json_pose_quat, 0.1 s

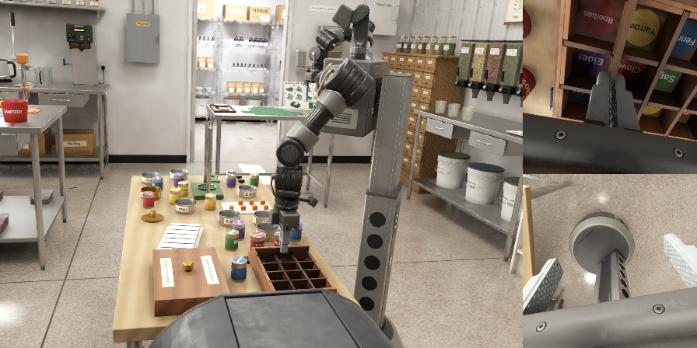R 319 -379 383, 0 0 -100, -48 -88 0, 110. L 56 681 64, 0 0 -100, -59 80 0, 4. Base. Camera -357 1881 625, 37 -89 -26, -92 -40 6
{"right": {"position": [0.319, -0.379, 0.383], "rotation": [0.000, -0.969, 0.247, 0.001], "gripper": 0.110}, "left": {"position": [0.056, 0.681, 0.064], "rotation": [0.000, -0.313, 0.950, 0.001], "gripper": 0.004}, "base": [0.000, 0.000, 0.000]}

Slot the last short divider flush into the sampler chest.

{"right": {"position": [0.319, -0.380, 0.383]}, "left": {"position": [0.056, 0.681, 0.059], "gripper": 0.000}}
